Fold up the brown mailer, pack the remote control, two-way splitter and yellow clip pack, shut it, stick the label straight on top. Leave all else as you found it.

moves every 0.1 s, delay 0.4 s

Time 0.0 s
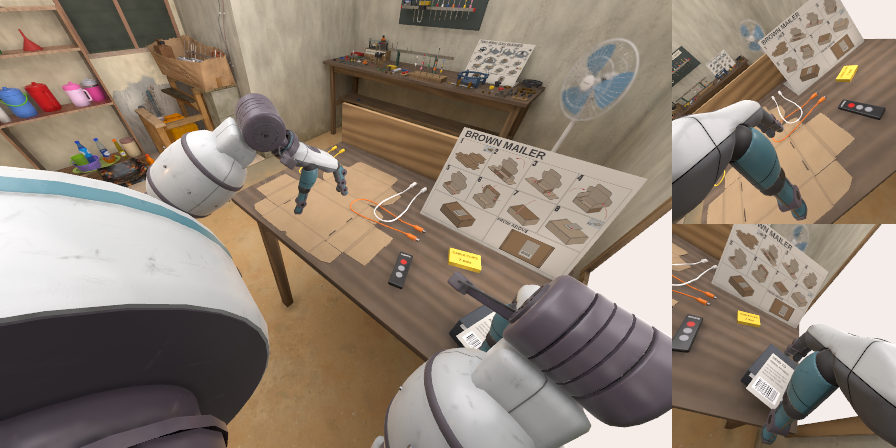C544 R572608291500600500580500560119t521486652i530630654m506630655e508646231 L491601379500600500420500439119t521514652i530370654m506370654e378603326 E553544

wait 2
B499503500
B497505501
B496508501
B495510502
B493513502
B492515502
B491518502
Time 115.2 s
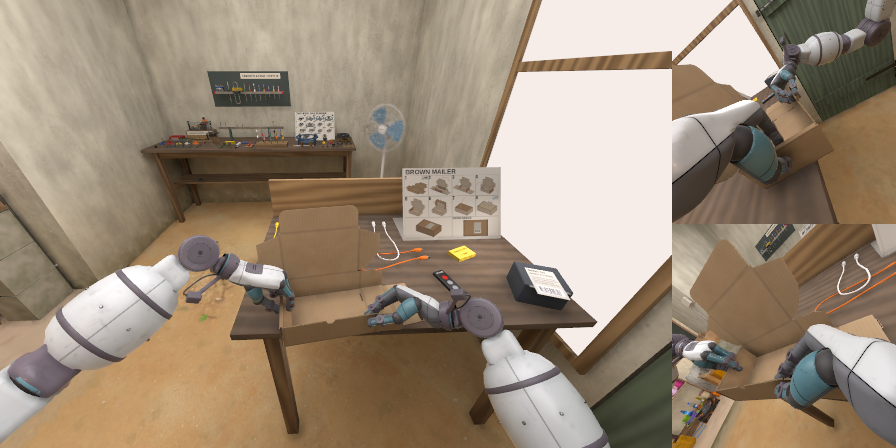C532 R524634353410537477481514597000t521544653i531561653m506563654e610648236 L462633361524597504405524482000t522451651i524422654m509444579e364609266 E500531

R500501499505500501500 L498500499501500496500
R500500499504500501500 L498500500500500495500
Ri498490495 L497499500500500495500
R500500500501500500500 L497499500501500496500
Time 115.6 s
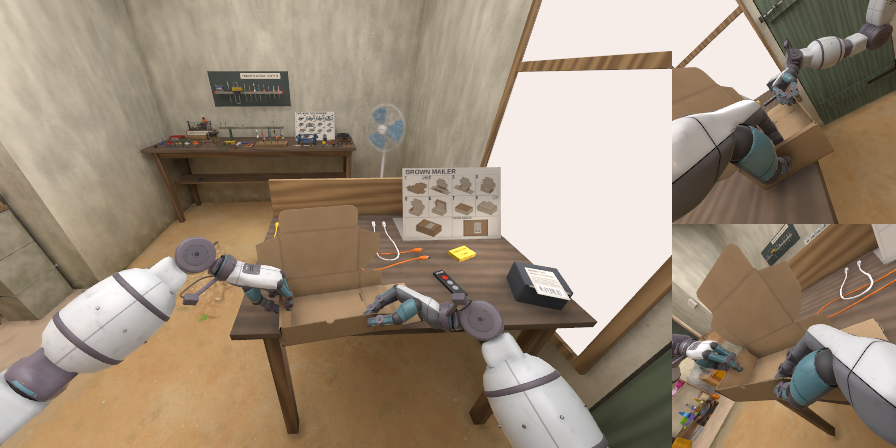C532 R524634353410538480481506598000t522544653i531562653m506563654e609649234 L462633361529596505406529483000t522451651i524422654m509444579e364610264 E500531

L497499499501500496500
L497500500501500496500
L497500500501500496500
L497500500500500496500
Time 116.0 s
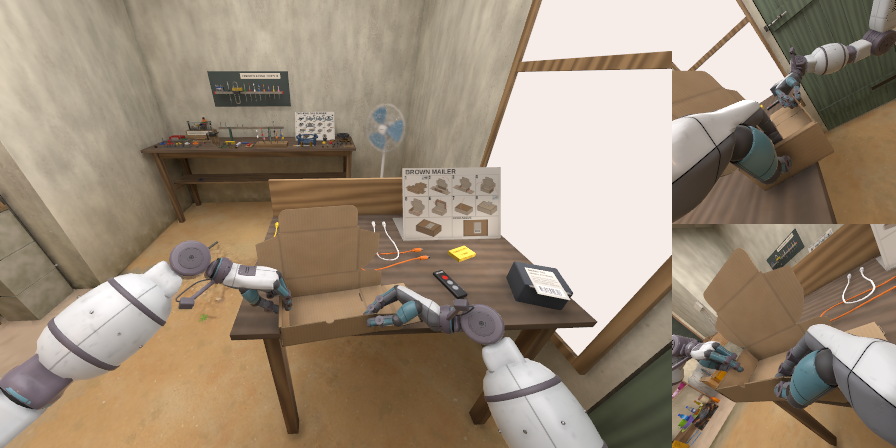C532 R524634353409538481481502598000t522545653i529562653m506563654e608649233 L461633360534594506408535483000t522450650i524422654m509444579e364611261 E500531

Lt502487495i503523491
hold
hold
hold
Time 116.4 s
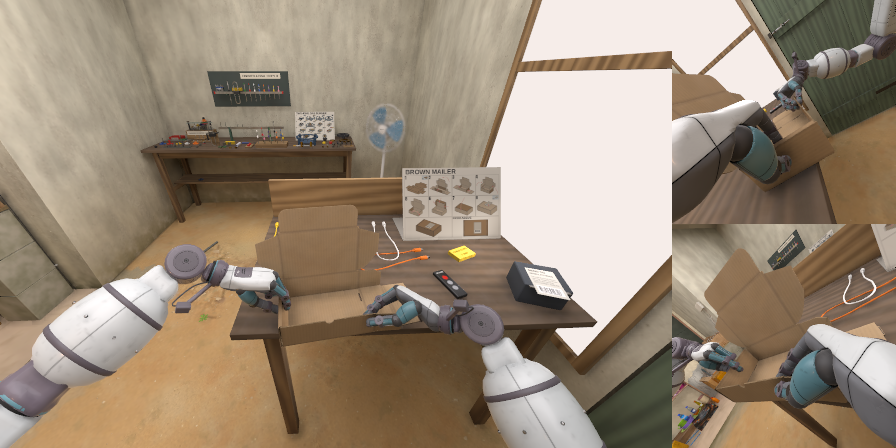C532 R524634353409538481481502598000t522545653i529562653m506563654e608649233 L461633360539592507410540483000t522449650i524421655m509444579e364613259 E500531

hold
L499499500500500501500
Rt503523492 L499499501500500503500
L499499501499500504500
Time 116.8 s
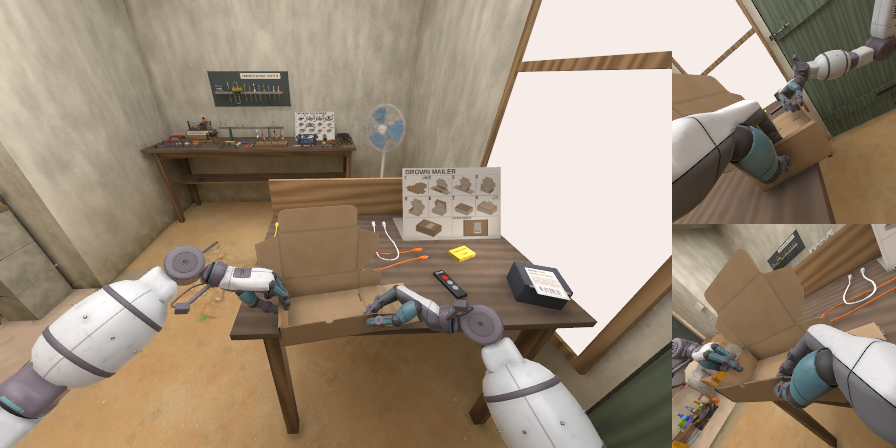C532 R524634353409538481481502598000t522545653i529562653m506563654e607649233 L461633360539592507410540483000t522449650i523421654m509444579e364613259 E500531

L500500500499500504500
L500500500499500505500
L500499501500500505500
L500499501500500504500
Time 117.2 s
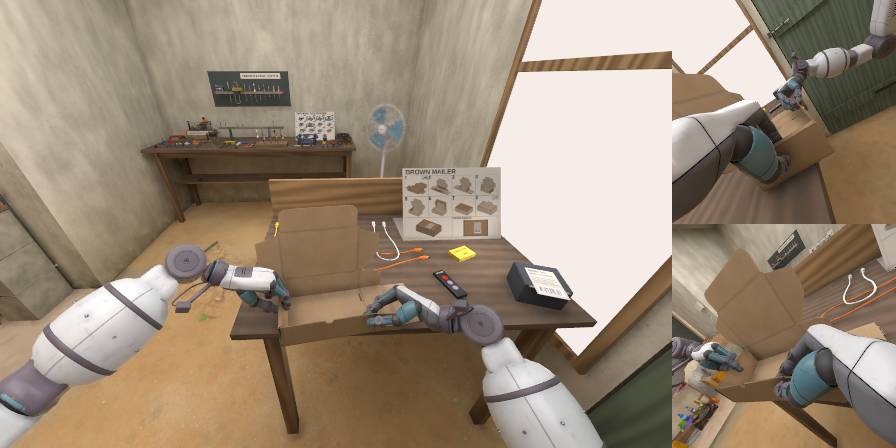C532 R524634353409538481481502598000t522545653i529563653m506563654e607650233 L461633360535593506408536483000t522449650i523422654m509444579e364612261 E500531

L499500500499500504500
L499500500499500505500
L500500501499500505500
L500500501499500505500
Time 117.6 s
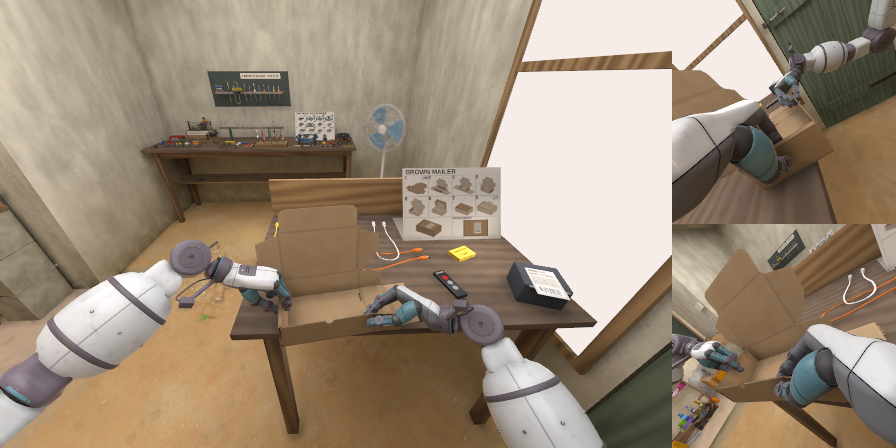C532 R524634353409538481481502598000t522545653i529563653m506563654e607649233 L461633360529596505406529483000t522450650i523422654m509444579e364610263 E500531

L500500501499500505500
L499500501500500505500
L499500500499500505500
L500500500499500505500
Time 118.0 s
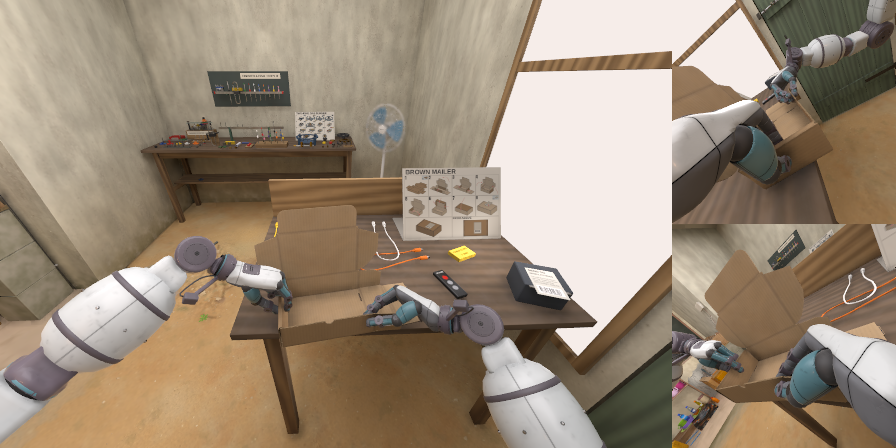C532 R524634353409538481481502598000t522545653i529563653m506563654e608649233 L461634360523597504404523483000t522450651i524423654m509444579e364609266 E500531

L500500501499500505500
L500501501499500505500
L500501501500500505500
L500500500500500505500
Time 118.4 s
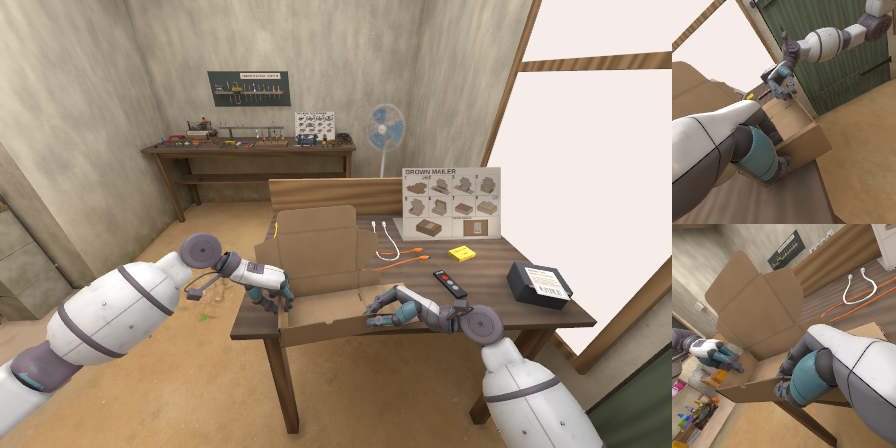C532 R524634353409538481481502598000t522545653i529563653m506563654e607650233 L461634360516599502403516483000t523451651i524423653m509444579e364607268 E500531

L499501500499500505500
L500501501499500505500
Rt502522491 L500501501499500505500
L499501501499500504500
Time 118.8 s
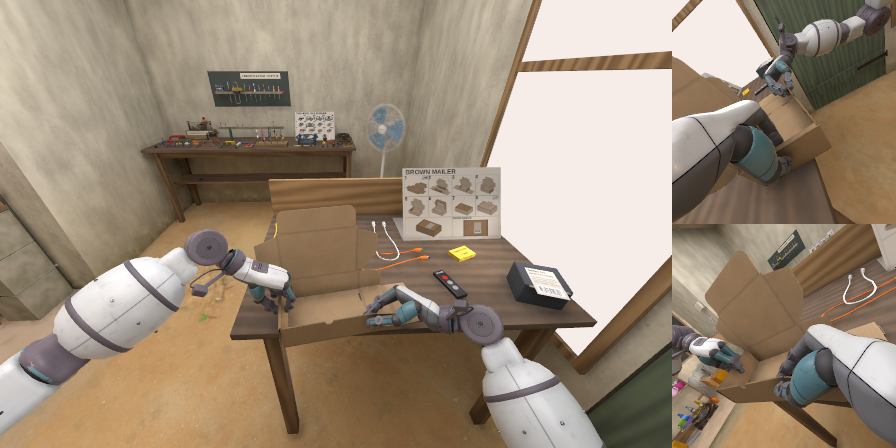C532 R524634353409538481481502598000t522545653i529563653m506563654e608650233 L462634360510599502402510483000t523451651i524424653m509444579e365606271 E500531

hold
hold
L499501499t501488496i502515496
L501501499500499502500t500496499i501505499
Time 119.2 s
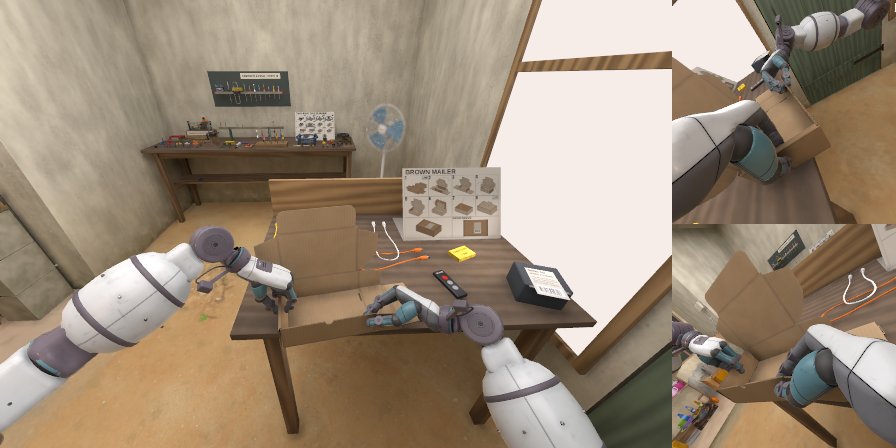C532 R524634353409538481481502598000t522545653i529563653m506563654e607650233 L462634361504600500402504482000t523452651i524424653m509444579e366605274 E500531

L502500499500499503500t500500499i500499500
L502500499t500500499
L502500499499500502500t500500499i500499500
L503500499499499502500t501500500
L502504499t500502500i499497500
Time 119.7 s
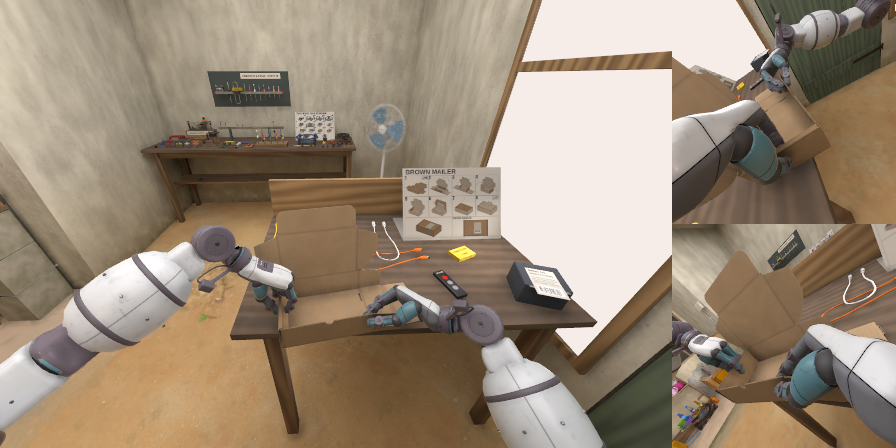C532 R524634353409538481481502598000t522545652i529562653m506563654e608649233 L462634360502600500402502482000t522453652i524423653m509444579e367604274 E500531

L501509499t500510501i499492500m500501504
L500511500t499520501i498487501m500502508
L500510500t499520501i498485501m500502509
L500508500i499489501m500503507
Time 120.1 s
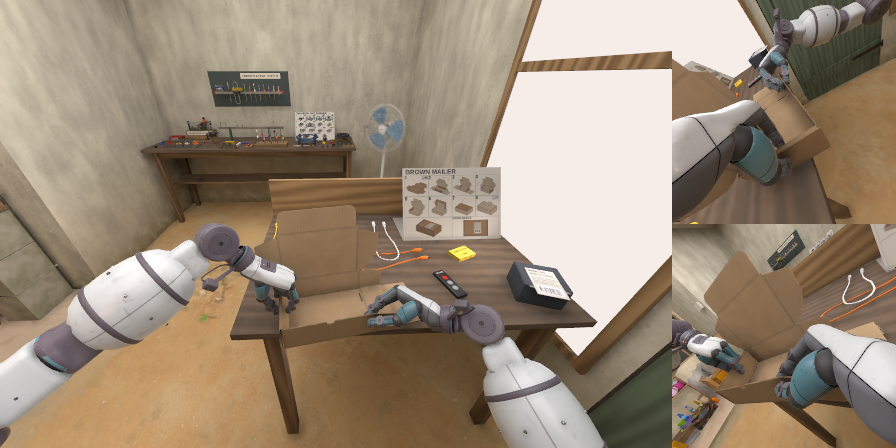C532 R524634353409538481481502598000t522545652i529562653m506563654e608649233 L463634360500600499402500481002t522455651i524422653m509444579e367604275 E500531

R500501501 Li500493500m500499512
Lt500501501i500498500m499498512
Lt500500501i500501500m499497513
Li500502500m499497511
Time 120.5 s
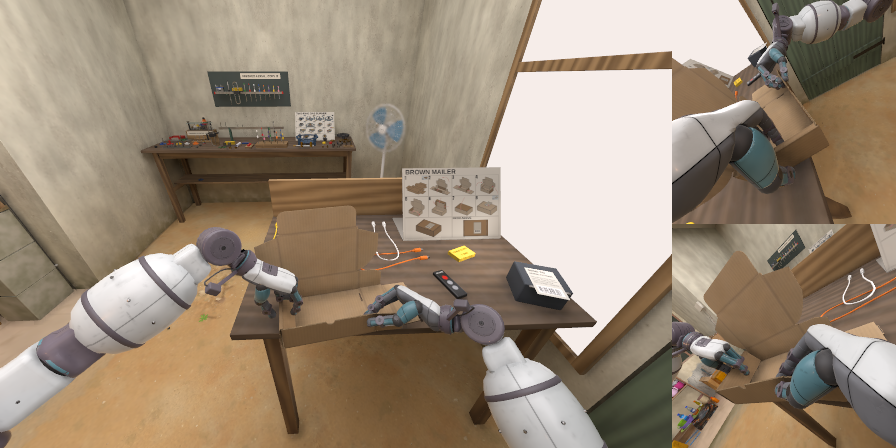C532 R524634354409538481481502598000t522545652i529562653m506563654e608649233 L463636360500600500402500480027t521474653i522407654m509447583e367605275 E500531

Li500502500m500496512
L501511500i500502500m500496512
L501514500m500497512
L501517500m499496512
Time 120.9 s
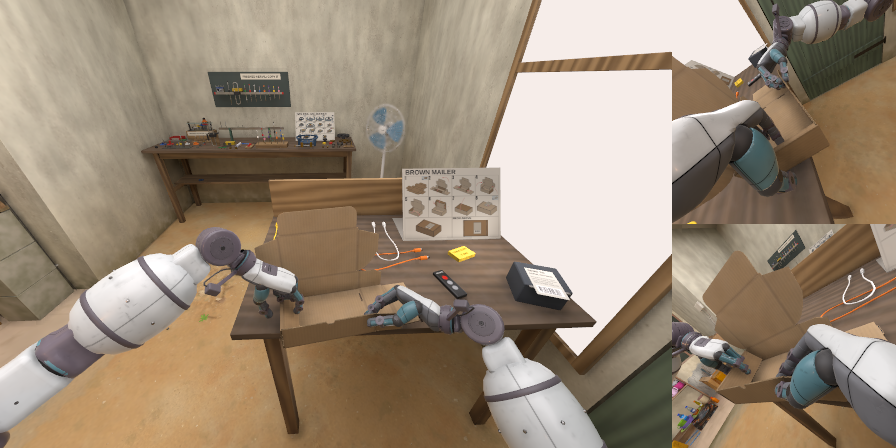C532 R524634354409538481481502598000t522545652i529562653m506563654e608649234 L463636360500600501402501480031t521477653i522404655m508448587e367605275 E500531

L501520500m499496513
L501522500e501503500
L501522500i500501500m499495514
Lm499495515
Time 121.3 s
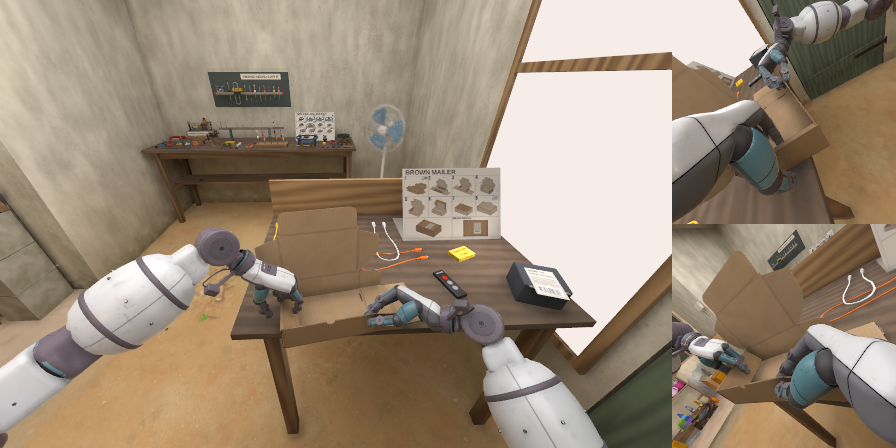C531 R524634354409538481481502598000t521545652i529562653m506563654e608650234 L463636361501600502402501480030t521477654i522406655m509448588e367605274 E500531

Lm499495516
hold
Lt500498500i500501500m500496512
L500518500t500495500i500505500m500497507
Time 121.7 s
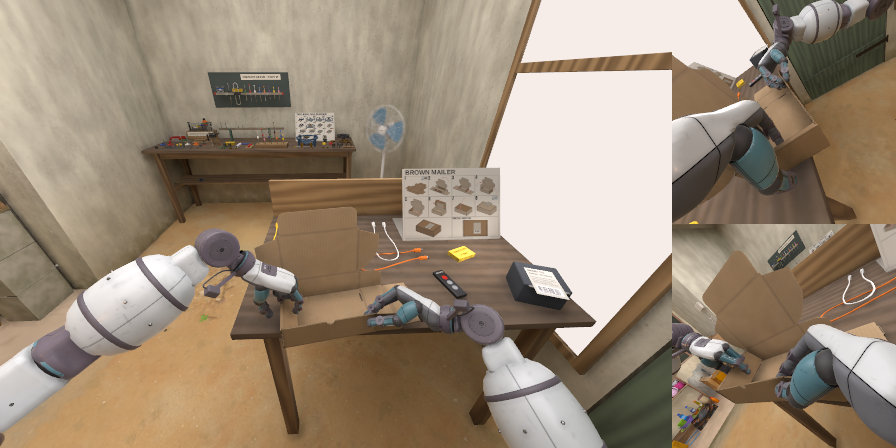C531 R524634354409538482481502598000t521545652i529562653m506563654e608650234 L463636361501600503402502480030t521477654i522406655m509448587e366605275 E500531

L500515499t500495500m500498506
L500512499t500495500i500501500
L500509499t500495500i500498500
L499506499t500495500
Rt501523492 L499504499t500495500i500499500
L500502499t500495500
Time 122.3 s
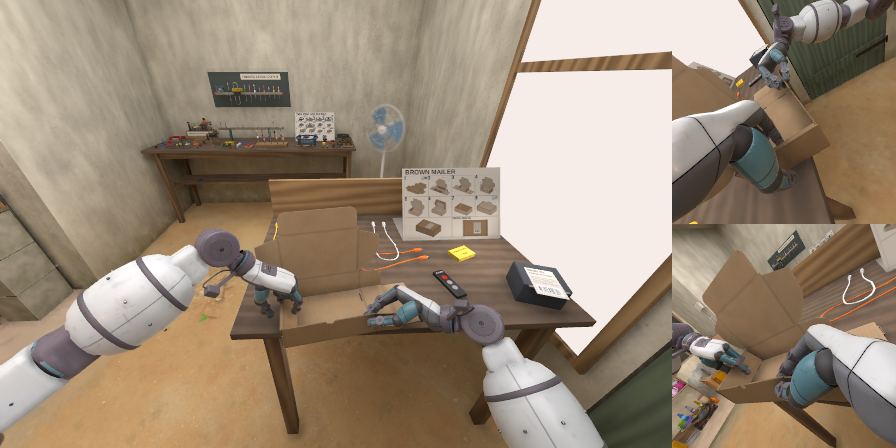C532 R524634353409538481481502598000t522545652i529562653m506562654e608649233 L463636360501600502402501480023t521472654i522410655m509447586e366604274 E500531

L500500498t500495500
L500498499t500496500
L499496499500500500500t500495500
L499497500500500498500t500495500
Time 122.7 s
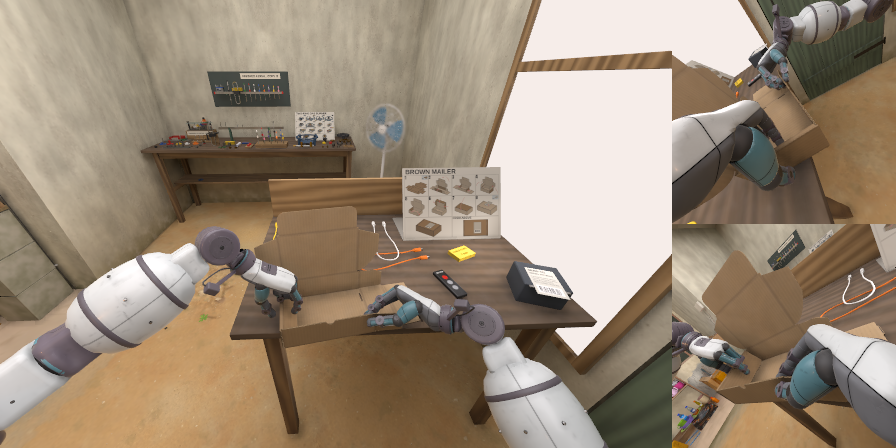C532 R524633353409538481481502598000t521545653i529562653m506562654e608649233 L463635360500600500402500480019t521467654i522407655m509447589e366604275 E500531

L498499500500500497500t500495500
L498500500501500496500t500495500i500501500
L498500499501500495500t500495500
L498501499501500495500t500495500
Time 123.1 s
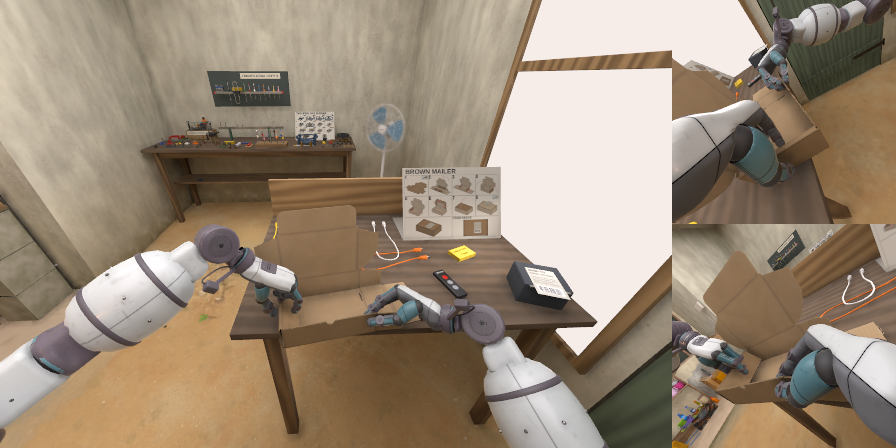C532 R524633353409538481481502598000t521545653i529562653m506563654e608649233 L463633359501600500402501480014t522460654i522407655m509446593e366603274 E500531

L499501500501499496500t500495500
L499500500501500496500t500499499i500502500
L499500499501500495500t500491496i501511498m500500498
L498501500500500495500t502481492i503521496m500501496
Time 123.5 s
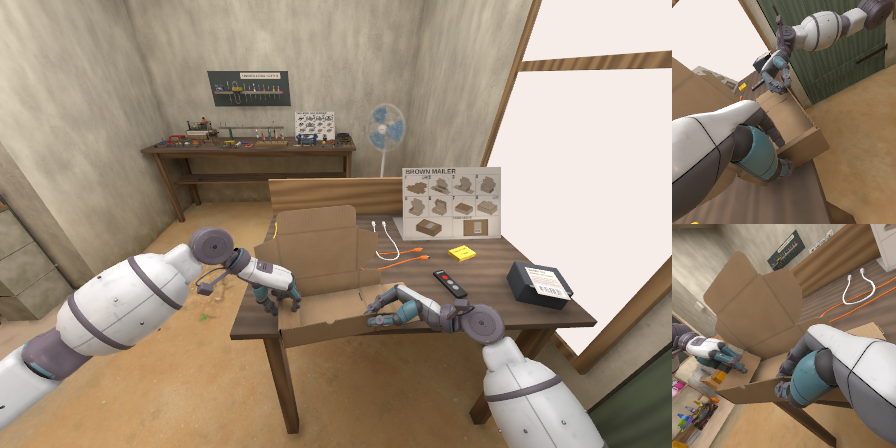C532 R524633353409538481481502598000t521545653i529562653m506563654e608649233 L463633359507600501402507480009t522455654i522406655m509446593e364605271 E500531

L498500500500500496500t503475490i504525494
L499500500501500496500i503518495m500500496
L500500499501500495500t503480492i502515496m500500496
L500500499501500495500i502515496m500500496
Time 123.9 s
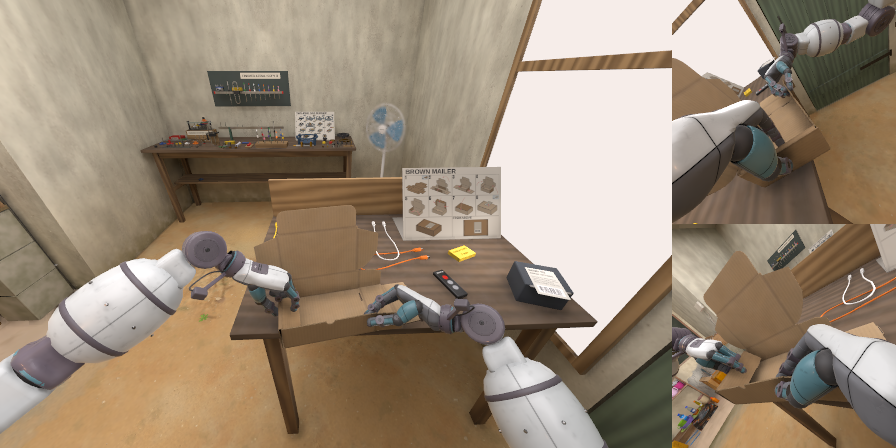C532 R524633353409538481481502598000t521545653i529562653m506563654e608649233 L462633359514599503403514480004t521452653i522411654m509446592e363606268 E500531

L500500499501500495500m500500496
L500500500501500495500m500500496
L500500500501500495500i502517495m500500496
L500500500501500495500
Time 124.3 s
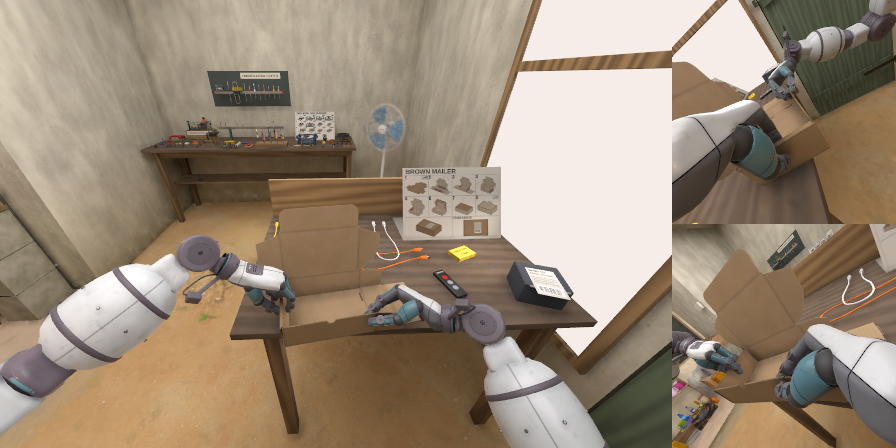C532 R525633353409538481481502598000t521545653i529562653m506563654e608649233 L461633359520598504404521480000t522446651i523418653m509446586e362607265 E500531

L500500499500500495500t503483493m500499497
L500499499501500495500
L500499500501501495500
L500500499501501495500
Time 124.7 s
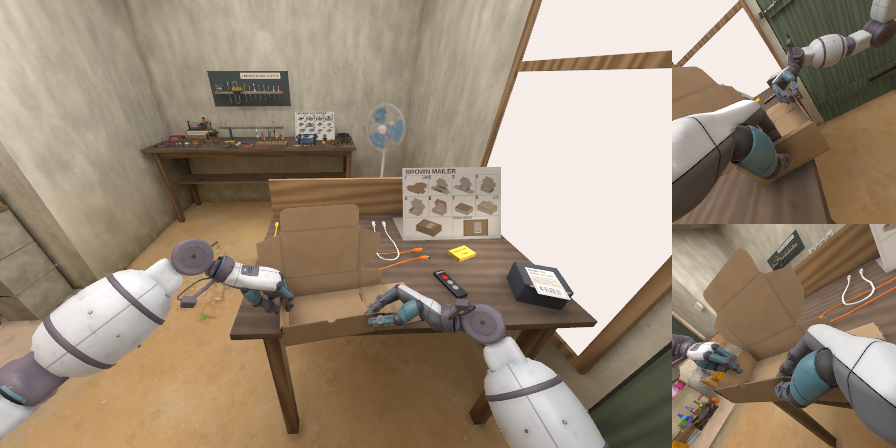C532 R525633353409538481481502598000t521545653i529562653m506563654e608649233 L461633359527596506406528481000t522445650i523417654m509446581e362609262 E500531

L500500500501500494500
L500499500501500494500
L500499499501500495500
Lt504486494m500499499
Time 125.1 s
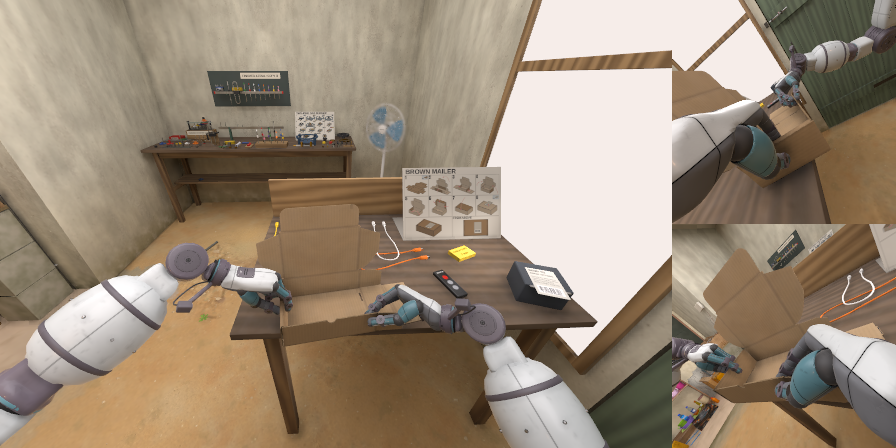C532 R525633353409538481481502598000t521545653i529562653m506562654e608649233 L461633359534594507408534481000t522444650i523418654m509445579e362611259 E500531

hold
L502499500499500501500
L502500500499500503500
L503499501499500503500
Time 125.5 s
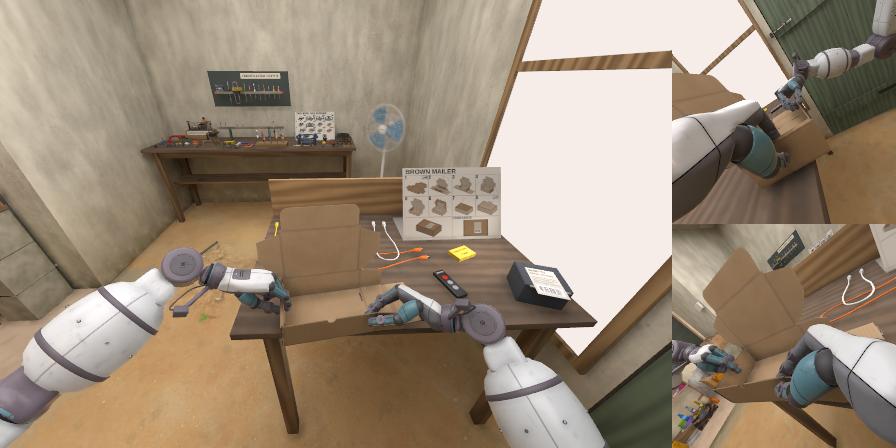C532 R525633353409538481481502598000t521545653i529562653m506563654e608649233 L461633359539592508410540482000t522443650i523418653m509445579e362613257 E500531

L503499500499501504500
L503499500499501504500
L503500500499500504500
L504499500499500504500
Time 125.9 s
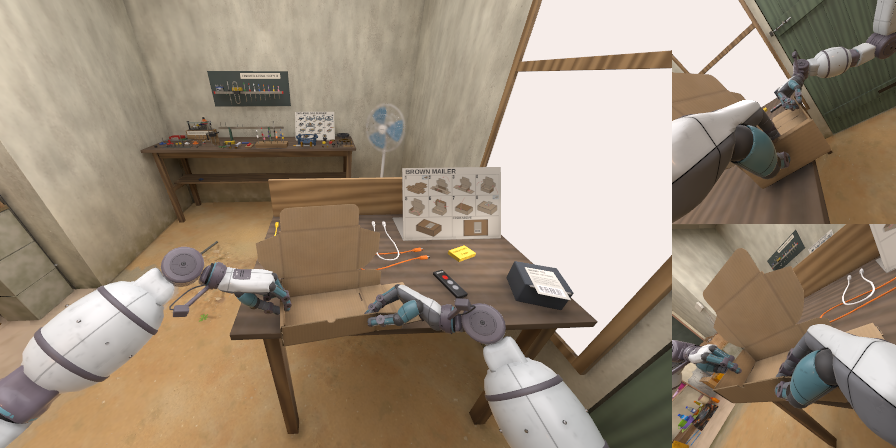C532 R525633353409538481481502598000t521545653i529562653m506563654e608649233 L461633359535593507409536481000t522443650i523419653m509444578e362611259 E500531

L504500500499500504500
L504500500499500504500
L503500500500500504500
L503499500499500504500
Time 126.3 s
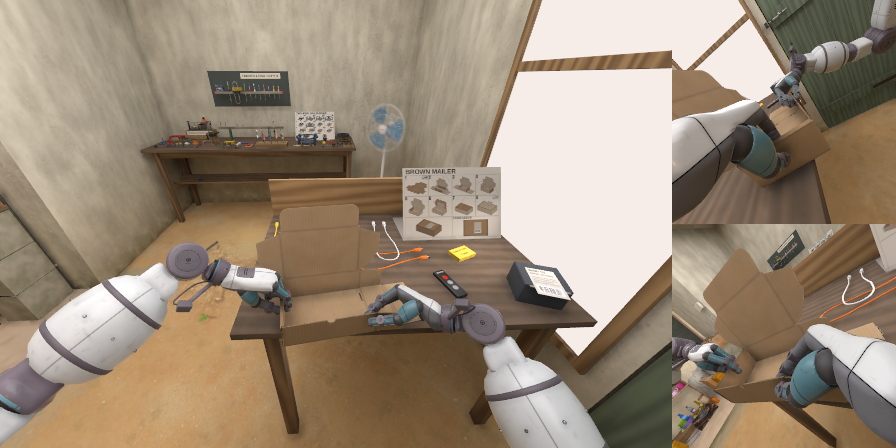C532 R525633353409538481481502598000t521545653i529562653m506563654e608649233 L461633359529596506406529481000t522444650i523419653m509444578e362609261 E500531

L504500500499501505500
L504500500499501505500
L504500500499500504500
Ri500489496m501489494 L504501500499500504500
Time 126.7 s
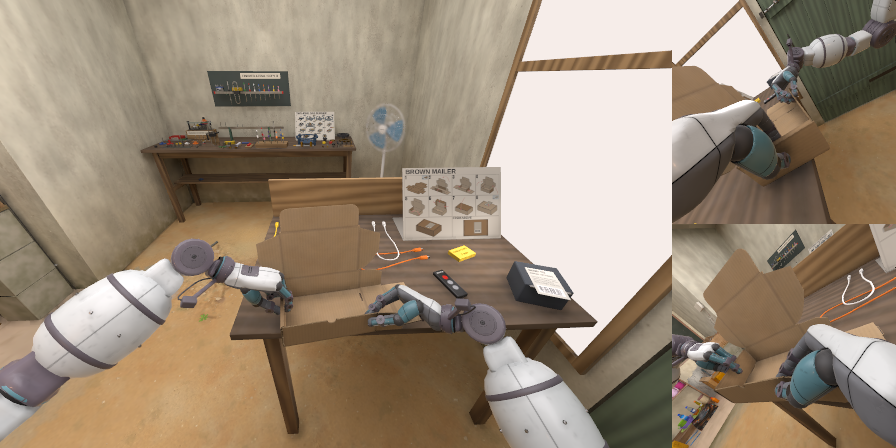C532 R525633353409538481481502598000t521545653i529562653m506563654e608649233 L461633359523597505405523480000t522444650i523420653m509444578e362608264 E500531

L503500500499500505500e501494508
L503500500499500505500
Rm499488493 L504500500499500504500t504483493i502512496
L504500500499500504500
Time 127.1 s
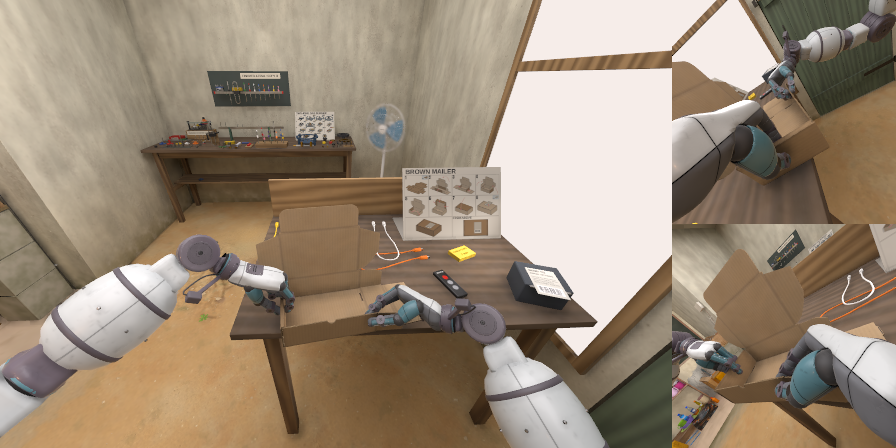C532 R525633353409538481481502598000t521545653i529562653m506563654e608649233 L462633359517598503404517480000t522445651i524421653m509444578e363607267 E500531

Rm500489494 L504500500499500505500
Rt502523491m503492496 L504500500499501505500
L504500500499501504500
L504500500499500504500t504482492
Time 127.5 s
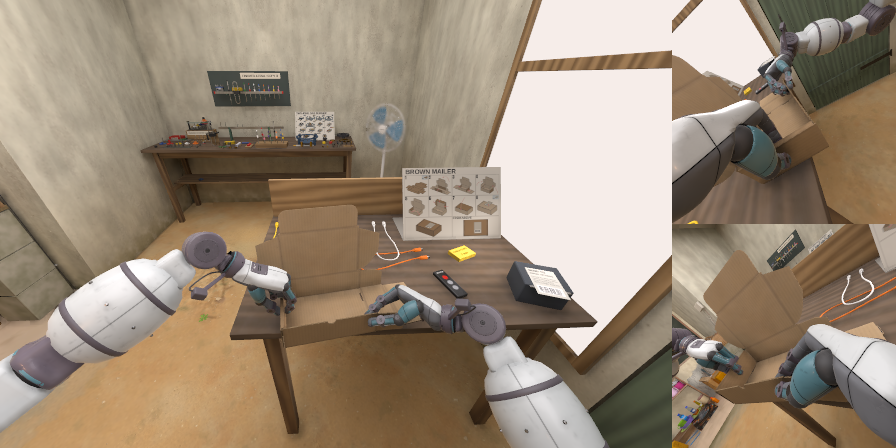C532 R525633354409538481481502598000t521545653i530562654m505562654e608649233 L462634359510599502403510480000t523446651i524422653m509444578e364605270 E500531

Rm501490494 L504500499499500505500
hold
L503499500i501511497
Rm502491495 Lt504481492
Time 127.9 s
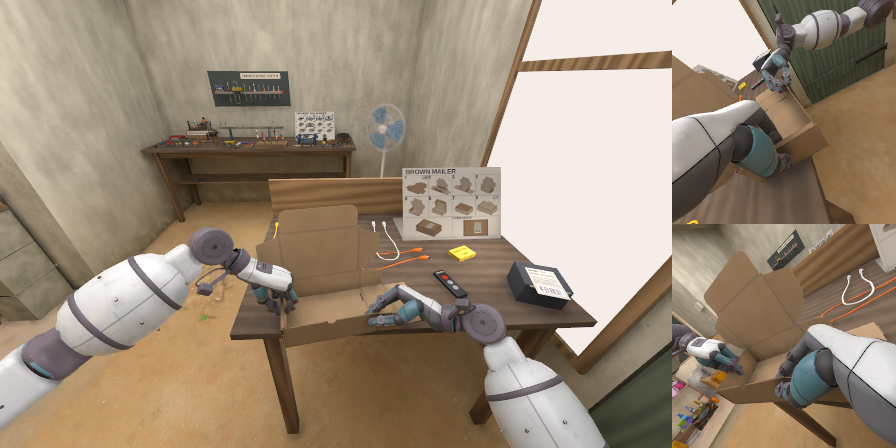C532 R525633354409538481481502598000t521545653i529562654m506562654e608649233 L462634359503600500402503480000t523446651i524422652m509444578e365604273 E500531

hold
Lt504484494i501509497
L502500500t504487495i501506498
L501501500t504489496i500504499
L501505500t503490497i500502500
L501509500i499501500
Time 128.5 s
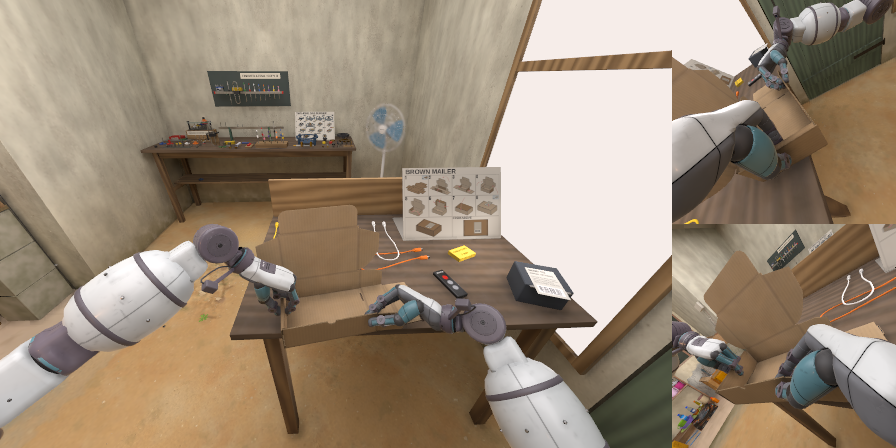C532 R525633354409538481481502598000t521544653i529562654m505562654e608649233 L462634359500600500402500480000t523447652i524422652m509444578e366603274 E500531

L501512499t503492497
L501513500t502492497
L501512500t502493497i500501499m500500501
Lt498492497i500502500
hold
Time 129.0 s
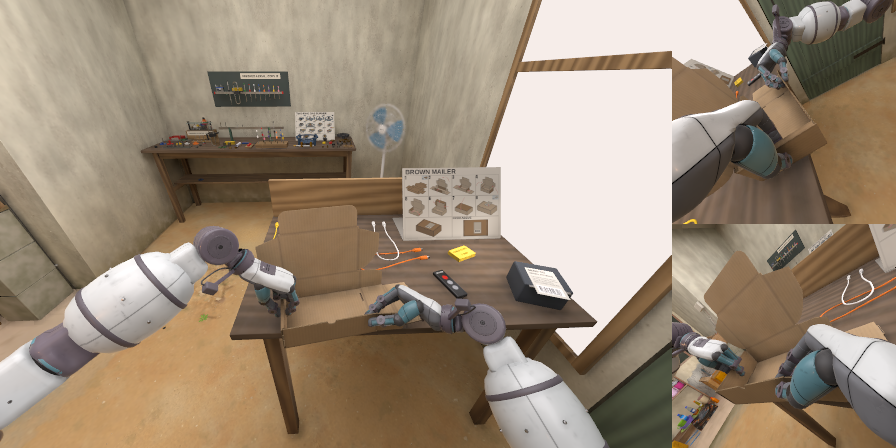C532 R525634354409538481481502598000t521544653i529562654m505562654e608649233 L462636360500600500402500480000t524447652i523421653m509444577e366604274 E500531

hold
L501514500i500501499
L501517500
L500520499t499492497
L500522499
hold
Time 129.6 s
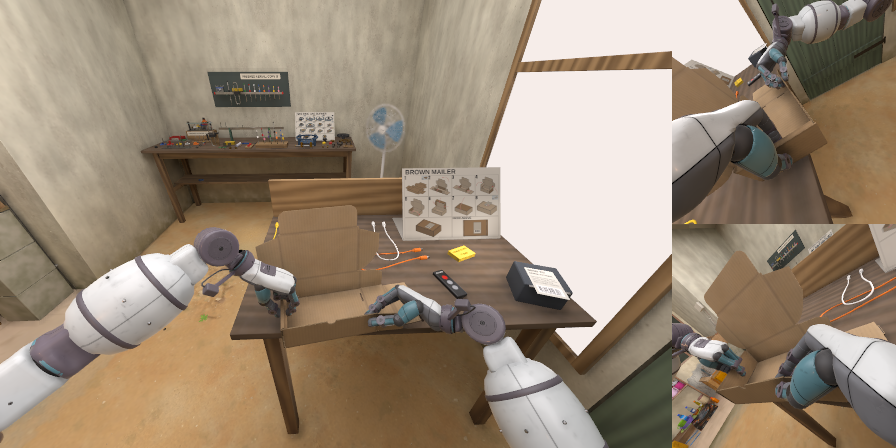C532 R525634354409538482481502598000t521544653i529562654m505562654e608649234 L462636360500600501402500480000t524448652i524421653m509444576e366604274 E500531

hold
hold
L499516499t500484494i501507499m500501505
L499510499t501479491i502512497
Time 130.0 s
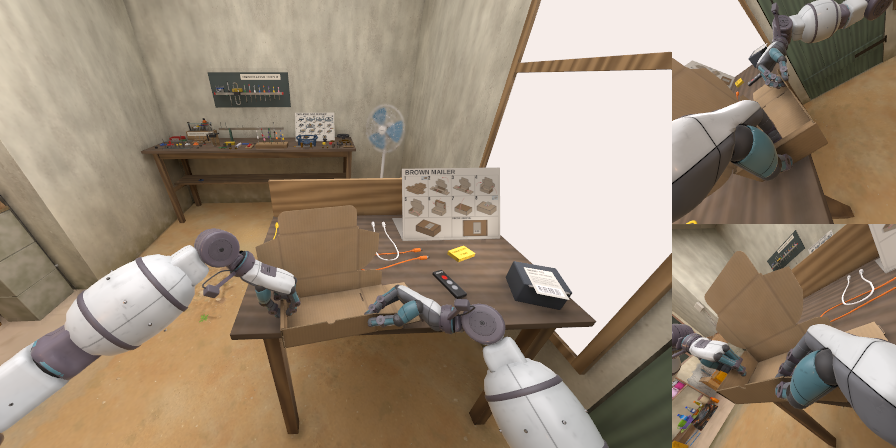C531 R525634354409538482481502598000t521545653i529562654m505562654e608649234 L463636360500600502402501480000t524449652i524422652m509444575e366605274 E500531

L499505499t501479491m500501504
L500500499t501476491i502513496
L500499499i502514496
Li502515495
L501500500
